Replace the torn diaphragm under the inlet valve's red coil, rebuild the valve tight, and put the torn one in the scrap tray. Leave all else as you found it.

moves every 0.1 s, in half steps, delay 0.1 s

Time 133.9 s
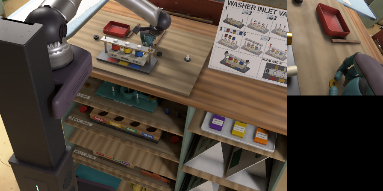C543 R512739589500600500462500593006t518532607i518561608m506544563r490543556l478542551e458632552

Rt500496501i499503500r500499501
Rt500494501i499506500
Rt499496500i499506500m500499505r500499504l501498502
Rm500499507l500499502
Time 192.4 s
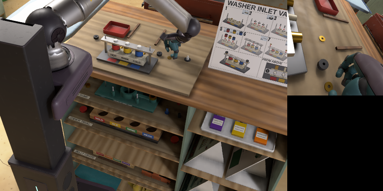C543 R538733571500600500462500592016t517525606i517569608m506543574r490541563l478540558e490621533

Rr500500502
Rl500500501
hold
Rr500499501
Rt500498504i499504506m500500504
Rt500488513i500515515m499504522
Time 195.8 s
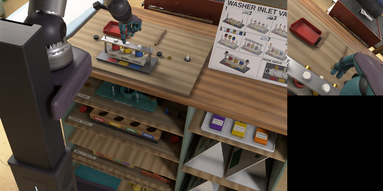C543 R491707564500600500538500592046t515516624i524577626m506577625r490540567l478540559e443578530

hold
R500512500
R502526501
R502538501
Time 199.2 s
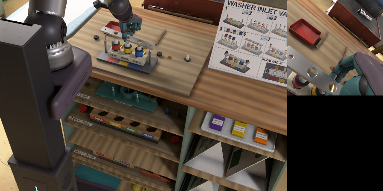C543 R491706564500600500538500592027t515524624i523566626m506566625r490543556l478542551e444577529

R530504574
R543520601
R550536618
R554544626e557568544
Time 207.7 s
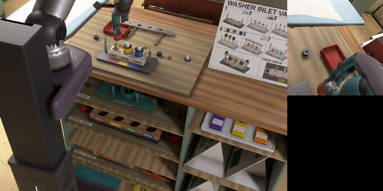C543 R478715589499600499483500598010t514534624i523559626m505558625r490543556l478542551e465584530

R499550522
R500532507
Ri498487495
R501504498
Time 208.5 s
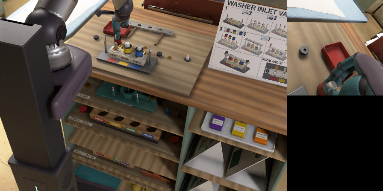C543 R478725595500600500483500598010t514533624i524558626m505558625r490543556l478542551e466594536

Rt500498500i500502500m500502500
Rt500496500i500504500m500504500
R500500497t500495500i500508500m500507500r500499502l500499501
Rt501495500i499508499m501507500r501497503l501497503
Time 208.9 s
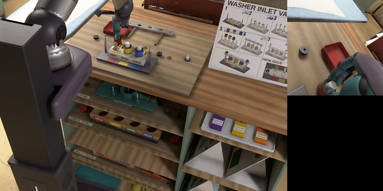C543 R478725594500600500483500598017t514530624i524561626m505561625r490543556l478542551e466594536

Rt501499500i499504499m501504500r500498506l500499504
Rr500499504l500499503
R500484497t500498500i500502500m500503500l500501504
R500460497r500500502l501499504
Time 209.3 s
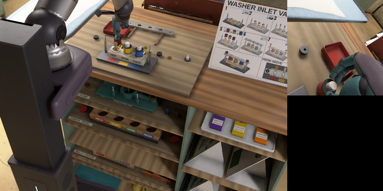C543 R478725594500600500483500598024t515527624i523567625m506566625r490540561l478540555e466594536

R500442490t500502500i501500500m500499500r500500505l501499504
R500440473t501510498i500496499m500494499r500500503l501499501
R499448447t500502500i500499500m500499500r500500503l500500501e486450468
R499460420t501508498i499496499m500497499r500500499l500500499
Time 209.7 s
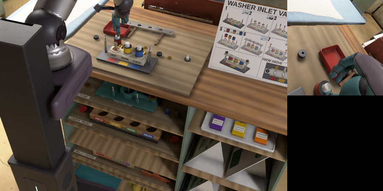C543 R478718593500600500483500598023t515529624i524567625m506566625r490540565l479539559e465588532

R499470400t500498501i500498501m500500501r500500501l500500501
R498478392t500503500i500499500m500497500r500500499l501500500
R499484397t501509498i500496499m500494498r500501498l501501498
R497490416t500497501i501500500m500501500r500500501l500500501
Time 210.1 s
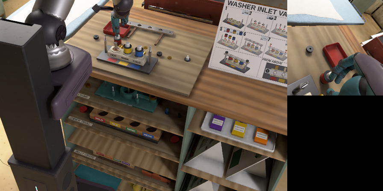C543 R478712578500600500483500598016t515533624i523564625m506563625r490540565l479539559e464579525

R499494440i500500501m500502501l500500501
Ri500502501r500500502
R499498484
hold
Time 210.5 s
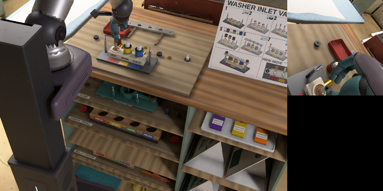C543 R478712569500600500483500599019t515530624i524564626m506564625r490540566l479539559e465577523

hold
hold
R500512497
R500526497
R500536497
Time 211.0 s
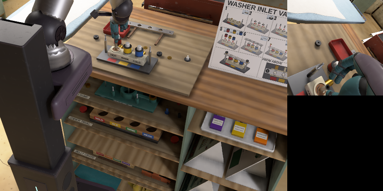C543 R478712568500600500483500598020t515529625i524564625m506564625r490540566l479539560e465578524

R500538497t500506500i500495500m500495500
R500534497
R500526497t500506500i500495500m500495500
Rt500505500i500495500m500495500
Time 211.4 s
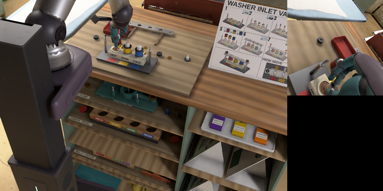C543 R478718568500600500483500598011t515534625i524560625m506560626r490540566l479539560e467583528

Rt500504499i500498499m500498499r500500499
Rt500502500i500497500m500497500r500499500
Rt500504498i500498499m500498499r500500499
R501500498t500508497i499496499m500496498r500500497l500500497
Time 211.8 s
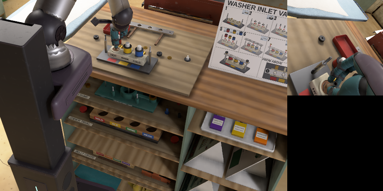C543 R478720568500600500483500598006t515537625i524557625m506557626r490540566l479539560e467583528

Rl501500497
R501498498t501508498i499496499m500496498r500500497
R500482497r500500497l501501498
R500468497l501500498
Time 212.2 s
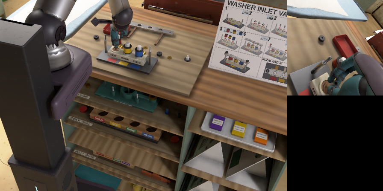C543 R478720568500600500483500598003t515538624i524557625m506556625r490540563l479539557e467584528

R500470497r500500497l500500498
R500480497t501508497r500500497l500500498
Rl500500498
Ri499495498r500501497l500501498
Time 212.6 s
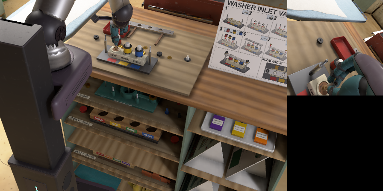C543 R478716568500600500483500598003t515539624i524557625m506556625r490540559l479540554e466580525

Rm499495498l500501498
Rt501509497
R500498500r499501499l500501499
R508494509
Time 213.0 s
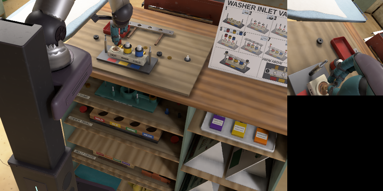C543 R478715568500600500483500598003t515538624i524556625m506556625r490541557l478541552e466580525

R516494522r500502499
R528502536
R536516549
R541530555
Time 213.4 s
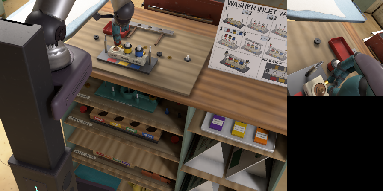C543 R481715572500600500483500598003t515538624i524556625m506556625r490543556l478541551e468582526

R543538556
R541544555
R539546551
R534550548
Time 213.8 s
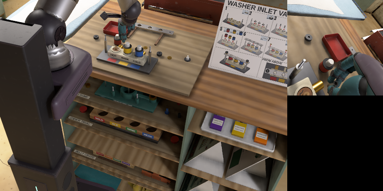C543 R487722581499600500483500598003t515538624i524556625m506556625r490543556l478541551e472590531

R532554541
R521552528
R512546514
R504530505
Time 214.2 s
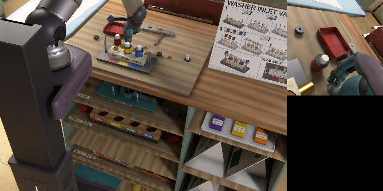C543 R492730588499600500483500598003t515538624i524556625m506556625r490543556l478541551e475599535

R500516500
hold
hold
hold
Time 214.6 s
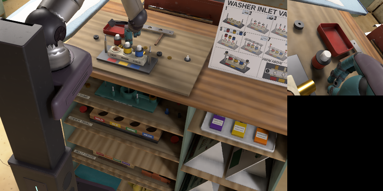C543 R492733588500600500483500598003t515538624i524556625m506556625r490543556l478541551e475601536

Rt500507498m500497499
Rt500502500i500499500m500499500
Rt500499500i500501500m500501500
Rt500497500i500503500m500503500
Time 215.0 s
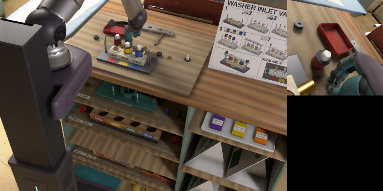C543 R492733588500600500483500598004t515538624i524557625m506556625r490543556l478541551e475601536

Rt500496500i500505500m500505500
Rm500504500
Rt500497500m500503500r500499502l500499501
Rt500497500r500499504l501497503
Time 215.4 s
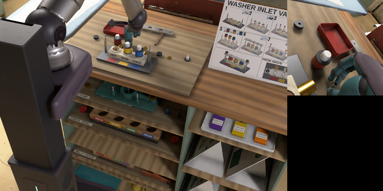C543 R492733588500600500483500598012t515534624i524561625m506561625r490543556l478541551e475601536

Ri500501500m501501500r500497505l501498505
Rr500499506
R501496498t500498500i500502500m500502500l500500502
R501482498t500498500i500502500m500502500r500500504l500500502
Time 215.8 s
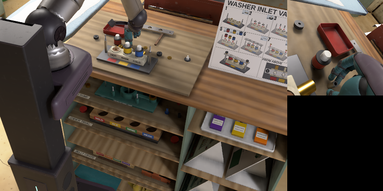C543 R492733588500600500483500598016t515531624i524562625m506562625r490540561l479539556e475601536

R501464498
R500448497l500500502
R496440495t500501500i500499500r500500501l500500502
R483440475m500499500
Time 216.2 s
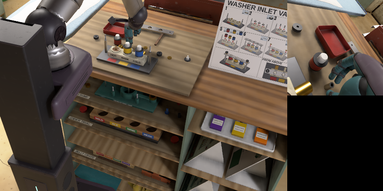C543 R492728588500600500483500598020t515530624i524564625m506564625r491540565l479539558e474596534

R467442454
R447448424
R432456403
R432466403
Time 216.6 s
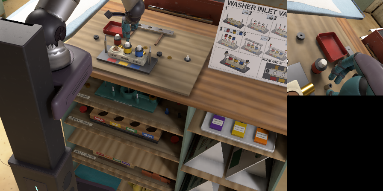C543 R487719581500600500483500599018t515531624i524563625m506563625r491540566l478539559e470585528

R443476419
R463486448
R481492471
hold
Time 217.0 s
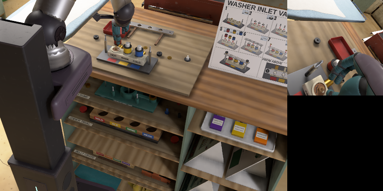C543 R479715569500600500483500598018t515531624i524563625m506563625r491540566l478539559e467580525

hold
hold
hold
R498512499
R498526499
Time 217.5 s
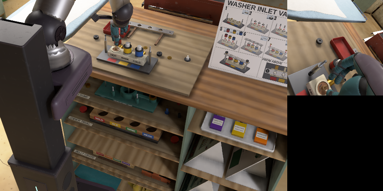C543 R478715568500600500483500598018t515531624i524563625m506563625r491540566l478539559e467580525

R497536498
R497540498
R498532499
R500526497t500504500i500495500m500495500
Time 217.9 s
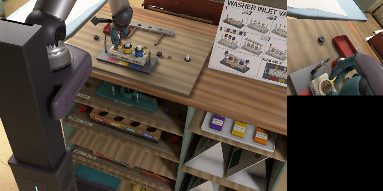C543 R478720568500600500483500598018t515531624i524563625m506563625r491540566l478539559e468583528

hold
R502508497t500504500i500495500m500495500
Rt500504500i500495500m500495500
Rt500504500i500495500m500495500
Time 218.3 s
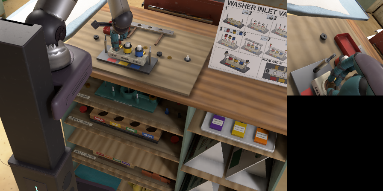C543 R478723568500600500483500598009t515534624i524558625m506558625r491540566l478539559e468586530

Rt500504500i500494500m500495500
Rt500503499i499498499m500499499
Rt501508497i498496498m500497498r500500498l500500499
Rt501513495i498494497m499495496r500500497l501500497
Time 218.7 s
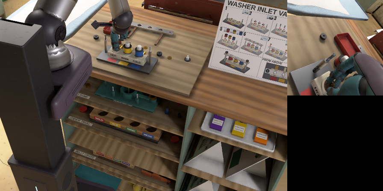C543 R478723569500600500483500598005t515536625i524555626m506555626r491540566l478539559e469586530

R500498497t502514495i498493497m499494497
R500486497i498492497m499493497r500500497l501501497
R500476497r499500497l501501498e489482492
R501476498l500501498
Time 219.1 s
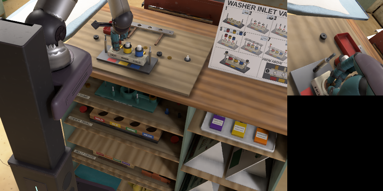C543 R478722568500600500483500598002t515538624i524556626m506554625r491540562l479539556e468585529

Rt501513496m500495498r500500497l500500498
hold
Rr500501497l500501498
hold
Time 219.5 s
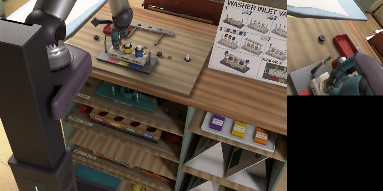C543 R478720568500600500483500598002t515538624i524556626m506554625r490540559l479540554e467584528

R498498499
R502496501r500501499l500501499
R519484514
R539470528
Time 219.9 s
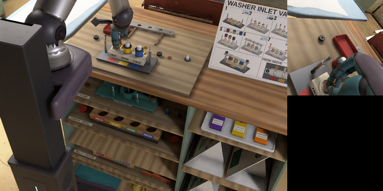C543 R478720569500600500483500598002t515538624i524556626m506554625r490542557l478541552e467584528

R553472539t500512495r499501499l500500499
R560484544
R563508546
R566526549
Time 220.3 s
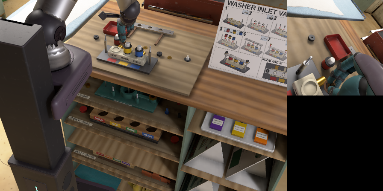C543 R488717576500600500483500598002t515538624i523556626m506554625r489542556l478542551e471584527

R566538549
R564546547
R556550541
R545554533
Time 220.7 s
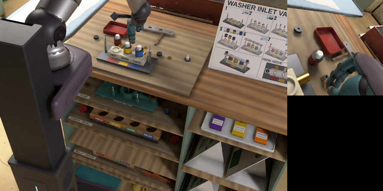C543 R497722583499600500483500598002t515538624i523556626m506554625r489542556l478542551e474591530

R529556521
R517552510
R508538503
hold
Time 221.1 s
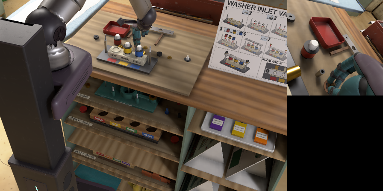C543 R501732587499600500483500598002t515538624i523556626m506554625r489542556l478542551e479602534

hold
hold
R498500499
hold
hold
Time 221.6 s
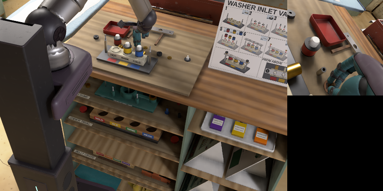C543 R502733587500600500483500599002t515538624i523556626m506554625r489542556l478542551e479603534

hold
Rt500506498i499496498m500497498
Rt501500500i500499500m500499500
Rt500498500i500502500m500502500
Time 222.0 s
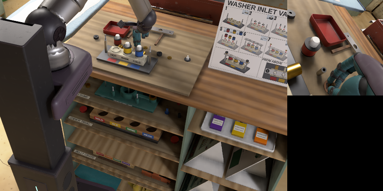C543 R501733587500600500483500598003t515537624i523556625m506554625r489542556l478542551e479603534

Rt500496500i500504500m500505500
Ri500504500
hold
Ri500503500m500503500r500498503l500499501
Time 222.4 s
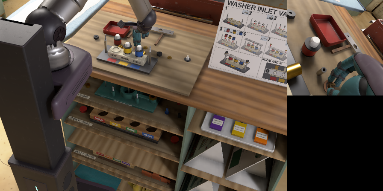C543 R501733587500600500483500598010t515534624i524559625m506558625r489542556l478542551e479603534

Rr500498506l501498505
R500480497t500498501i500503500m501504501r501498506l501499504
R500450497r500500503l501499503
R512432494i500501500r500500502l501498503
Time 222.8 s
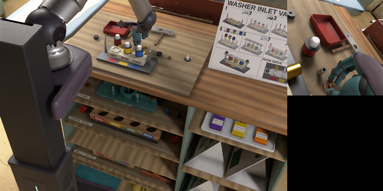C543 R502732587500600500483500598016t515532624i524563626m506562625r490540562l478540555e479601534

R529438487m500501500r500500502
R562458476
R596480464r500500502l500500501
R623496454r500500502l500501501
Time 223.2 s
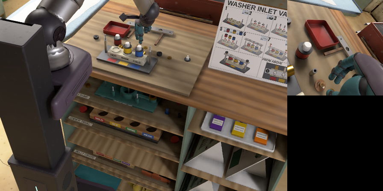C543 R507723585500600500483500598018t515531625i524563626m506564626r490540564l479538557e479597531

R638504447
R643506447l500501501
R642506445l500500501
R642506445l500500501
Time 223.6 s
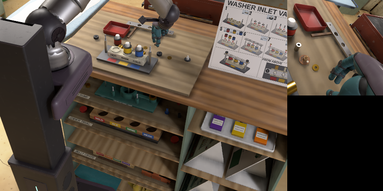C543 R529724578500600500483500598018t515531625i524563626m506564626r490540566l479539559e489604528

R642506445
R628506450
R605506458e555560466
R571504470
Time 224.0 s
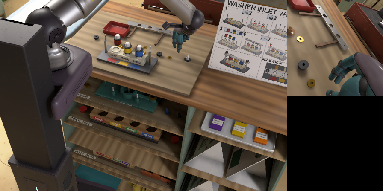C543 R550725570499600500483500598018t515531625i524563626m506564626r490540566l478539559e498614523

R540500482
hold
hold
hold
